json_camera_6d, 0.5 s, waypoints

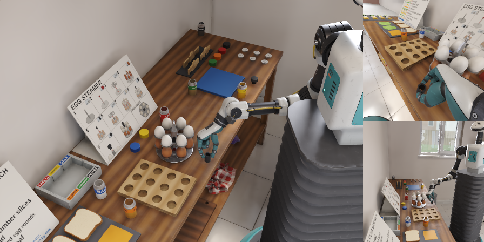R 107 140 1671, 4 96 27, -100 5 -4, 12, tips 15 27 124, 15 64 126, 7 44 66, -10 41 59, -21 41 53. Base. Camera 1268, -1 -74 -67
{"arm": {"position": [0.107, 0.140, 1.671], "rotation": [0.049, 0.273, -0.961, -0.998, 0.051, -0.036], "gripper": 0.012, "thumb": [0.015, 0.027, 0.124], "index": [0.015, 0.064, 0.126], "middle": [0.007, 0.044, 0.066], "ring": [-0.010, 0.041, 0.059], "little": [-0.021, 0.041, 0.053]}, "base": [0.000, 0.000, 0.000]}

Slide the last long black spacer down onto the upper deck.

{"arm": {"position": [0.069, 0.039, 1.608], "rotation": [0.049, 0.273, -0.961, -0.998, 0.051, -0.037], "gripper": 0.000, "thumb": [0.016, 0.034, 0.123], "index": [0.016, 0.056, 0.123], "middle": [0.007, 0.044, 0.066], "ring": [-0.011, 0.042, 0.058], "little": [-0.021, 0.040, 0.053]}, "base": [0.000, 0.000, -0.001]}
